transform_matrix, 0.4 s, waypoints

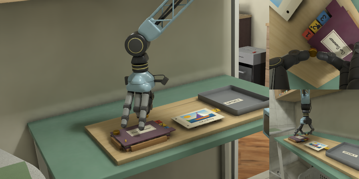R 505 542 76, 0 -1 -100, -88 47 0, 16, tips 0 -24 159, 30 112 167, 0 16 161, -30 124 157. Camera -702 654 574, 95 -6 -31, -10 -99 -9
matrix: -0.469 -0.883 -0.003 0.505 -0.883 0.469 -0.009 0.542 0.009 -0.001 -1.000 0.076; gripper: 0.016; thumb: 0.000 -0.024 0.159; index: 0.030 0.112 0.167; middle: 0.000 0.016 0.161; ring: -0.030 0.124 0.157

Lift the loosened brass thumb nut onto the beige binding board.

matrix: -0.973 -0.233 -0.004 0.569 -0.233 0.972 -0.011 0.506 0.006 -0.010 -1.000 0.074; gripper: 0.002; thumb: 0.000 -0.016 0.155; middle: 0.000 0.005 0.154
